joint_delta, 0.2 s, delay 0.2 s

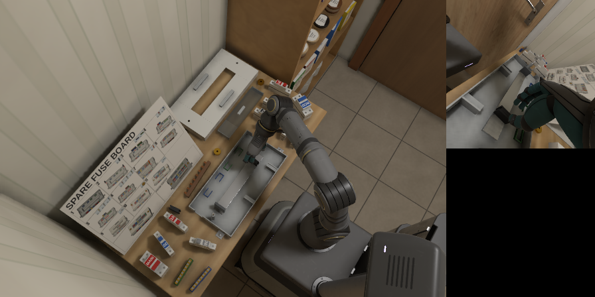R joints -42 10 -72 106 42 91 -123, 378 -41 67, 0 0 -100, 9 100 0, 19, tips 13 24 104, 20 55 105, 5 57 105. Torso joints 366. Base. Camera 221 409 1290, 19 -31 -93, -81 -58 3

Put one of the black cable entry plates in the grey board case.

R532539525542527464447504t500497501i500502500m500500500 B500500500
